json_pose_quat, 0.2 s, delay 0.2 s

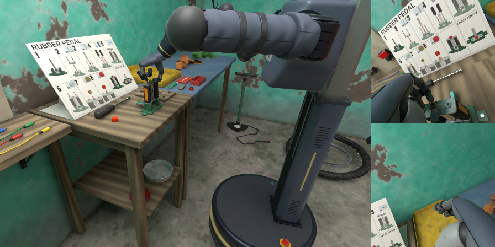R 511 -286 1090, 65 50 -57, 64 -76 7, 96, tips 15 -12 123, 21 106 124, 4 106 125, -13 107 122, -28 104 102. L 570 74 919, 6 0 -100, -99 -10 -6, 7, tips 18 -31 106, 18 -62 108, 6 -44 67, -10 -41 60, -22 -40 54. Base. Camera 271 870 1190, 16 -86 -48, -98 -20 3
{"right": {"position": [0.511, -0.286, 1.090], "rotation": [0.129, -0.827, -0.319, -0.445], "gripper": 0.096, "thumb": [0.015, -0.012, 0.123], "index": [0.021, 0.106, 0.124], "middle": [0.004, 0.106, 0.125], "ring": [-0.013, 0.107, 0.122], "little": [-0.028, 0.104, 0.102]}, "left": {"position": [0.570, 0.074, 0.919], "rotation": [0.018, -0.742, 0.670, -0.022], "gripper": 0.007, "thumb": [0.018, -0.031, 0.106], "index": [0.018, -0.062, 0.108], "middle": [0.006, -0.044, 0.067], "ring": [-0.010, -0.041, 0.060], "little": [-0.022, -0.040, 0.054]}, "base": [0.000, 0.000, 0.000]}

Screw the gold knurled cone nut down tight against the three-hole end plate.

{"right": {"position": [0.512, -0.286, 1.089]}, "left": {"position": [0.569, 0.075, 0.917], "rotation": [0.029, -0.847, 0.530, -0.017], "thumb": [0.017, -0.031, 0.106], "middle": [0.006, -0.043, 0.071], "ring": [-0.010, -0.041, 0.063], "little": [-0.021, -0.040, 0.057]}}
